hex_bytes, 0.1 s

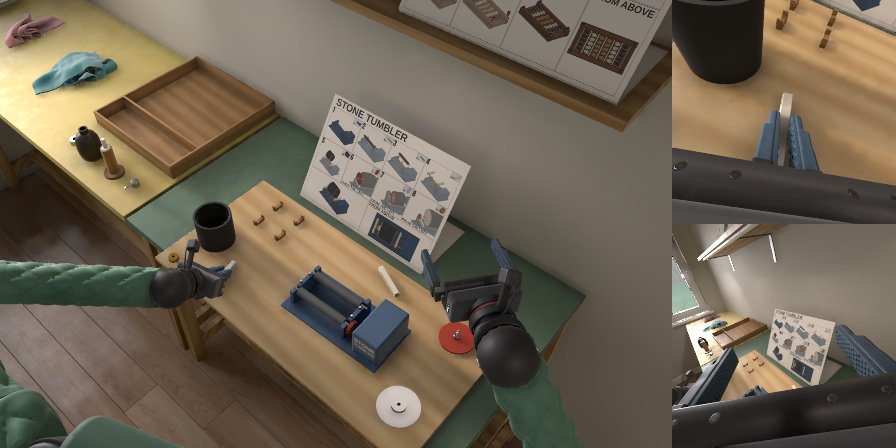R 203 801 664, -18 7 98, 98 -2 18, 110. L -281 1216 949, 39 61 69, 87 0 -49, 11. Base. Camera 1248, 0 74 67, 100 0 0

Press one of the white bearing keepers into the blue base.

8008008008008008000008538217CD7F47FD807FFF800800800
